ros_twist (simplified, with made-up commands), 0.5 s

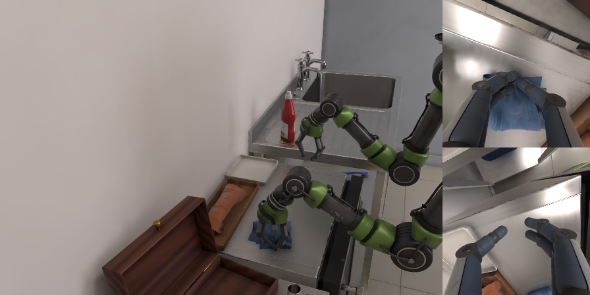R 511 -304 78, 4 3 -100, -93 37 -2, 28, tips 0 -24 146, 12 22 146, -12 22 146. L 569 180 18, -3 -1 -100, 99 14 -4, 0, tips 0 9 145, 12 -6 148, -12 -8 147. Base. Camera 413 1146 856, 27 -85 -46, -96 -28 -5

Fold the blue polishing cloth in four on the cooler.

right_twist: {linear: {x: 0.000, y: 0.000, z: 0.000}, angular: {x: 0.00, y: 0.00, z: 0.00}}
right_gripper: {position: 0.028}
right_thumb: {thumb_x: 0.000, thumb_y: 0.000, thumb_z: 0.000}
right_index: {index_x: 0.000, index_y: 0.000, index_z: 0.000}
right_middle: {middle_x: 0.000, middle_y: 0.000, middle_z: 0.000}
left_twist: {linear: {x: 0.004, y: -0.006, z: 0.024}, angular: {x: 0.00, y: 0.00, z: 0.00}}
left_gripper: {position: 0.000}
left_thumb: {thumb_x: 0.000, thumb_y: -0.004, thumb_z: -0.002}
left_index: {index_x: 0.000, index_y: 0.003, index_z: -0.001}
left_middle: {middle_x: 0.000, middle_y: 0.004, middle_z: -0.002}
cmd_vel: {linear: {x: 0.000, y: 0.000}, angular: {z: 0.000}}
